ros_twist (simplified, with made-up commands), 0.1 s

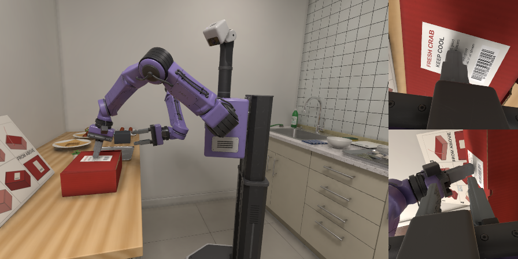R 449 77 163, 94 32 -14, -13 -5 -99, 40. L 588 175 106, 25 8 -96, -91 -32 -26, 0. Base. Camera 116 980 379, 7 -98 -18, -100 -7 3

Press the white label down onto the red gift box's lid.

right_twist: {linear: {x: 0.000, y: 0.000, z: 0.000}, angular: {x: 0.00, y: 0.00, z: 0.00}}
right_gripper: {position: 0.040}
left_twist: {linear: {x: 0.000, y: 0.000, z: 0.000}, angular: {x: 0.00, y: 0.00, z: 0.00}}
left_gripper: {position: 0.000}
cmd_vel: {linear: {x: 0.000, y: 0.000}, angular: {z: 0.00}}
